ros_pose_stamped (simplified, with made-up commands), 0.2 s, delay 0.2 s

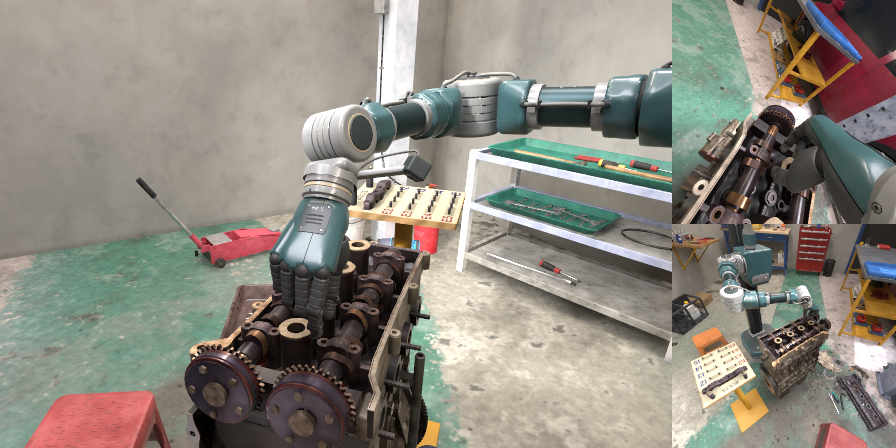R 506 122 790, 0 0 -100, -1 100 0, 13, tips 15 27 124, 15 67 126, 6 43 74, -10 40 66, -22 39 59. Base. Camera 340 568 1102, 30 -88 -37, -95 -32 1
pose: {position: {x: 0.5060, y: 0.1223, z: 0.7904}, orientation: {x: 0.004, y: -1.000, z: 0.001, w: 0.002}}
gripper: {position: 0.0129}
thumb: {thumb_x: 0.0154, thumb_y: 0.0273, thumb_z: 0.1245}
index: {index_x: 0.0150, index_y: 0.0673, index_z: 0.1255}
middle: {middle_x: 0.0061, middle_y: 0.0431, middle_z: 0.0736}
ring: {ring_x: -0.0100, ring_y: 0.0405, ring_z: 0.0660}
little: {little_x: -0.0215, little_y: 0.0387, little_z: 0.0594}
base: {forward: 0.0000, left: 0.0000, turn_left: 0.000}

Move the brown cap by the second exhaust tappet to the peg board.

pose: {position: {x: 0.5058, y: 0.1231, z: 0.7854}, orientation: {x: 0.002, y: -1.000, z: -0.001, w: 0.001}}
gripper: {position: 0.0131}
thumb: {thumb_x: 0.0156, thumb_y: 0.0275, thumb_z: 0.1245}
index: {index_x: 0.0147, index_y: 0.0670, index_z: 0.1255}
middle: {middle_x: 0.0060, middle_y: 0.0433, middle_z: 0.0736}
ring: {ring_x: -0.0101, ring_y: 0.0405, ring_z: 0.0662}
little: {little_x: -0.0213, little_y: 0.0386, little_z: 0.0593}
base: {forward: -0.0002, left: 0.0001, turn_left: 0.000}
